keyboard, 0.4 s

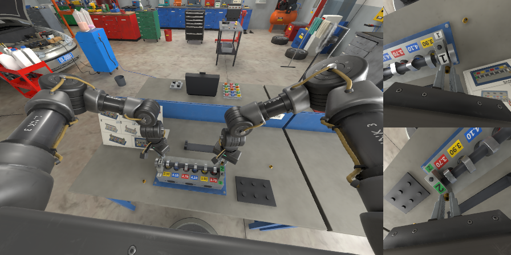R 154 592 291, 0 100 0, -83 0 55, 12. L -157 593 331, 0 100 0, -79 0 62, 12. Base. Camera 737, 0 75 66, 100 0 0

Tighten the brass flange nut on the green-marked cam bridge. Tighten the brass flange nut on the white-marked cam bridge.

R> e23 x5 L> e23 x5
